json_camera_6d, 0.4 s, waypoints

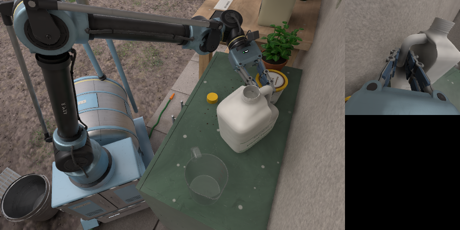R 273 -72 633, 34 89 -29, -93 37 6, 24. Camera 712, -9 -59 -80
{"arm": {"position": [0.273, -0.072, 0.633], "rotation": [-0.162, -0.253, -0.954, -0.926, 0.372, 0.059], "gripper": 0.024}}

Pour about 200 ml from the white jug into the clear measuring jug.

{"arm": {"position": [0.250, -0.059, 0.598], "rotation": [-0.353, -0.068, -0.933, -0.832, 0.479, 0.280], "gripper": 0.000}}
